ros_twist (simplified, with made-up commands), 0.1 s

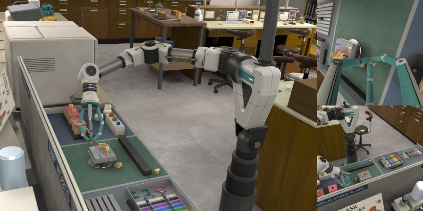R 694 -125 43, 7 61 -79, -17 -77 -61, 6, tips 0 -6 198, 10 4 200, -11 5 199. Base. Camera 925 1221 784, -33 -86 -39, -94 33 8

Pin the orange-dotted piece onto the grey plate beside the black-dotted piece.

twist: {linear: {x: -0.076, y: 0.005, z: 0.012}, angular: {x: 0.09, y: 0.99, z: -1.06}}
gripper: {position: 0.000}
thumb: {thumb_x: 0.000, thumb_y: 0.000, thumb_z: 0.000}
index: {index_x: 0.000, index_y: 0.000, index_z: 0.000}
middle: {middle_x: 0.000, middle_y: 0.000, middle_z: 0.000}
cmd_vel: {linear: {x: 0.000, y: 0.000}, angular: {z: 0.00}}
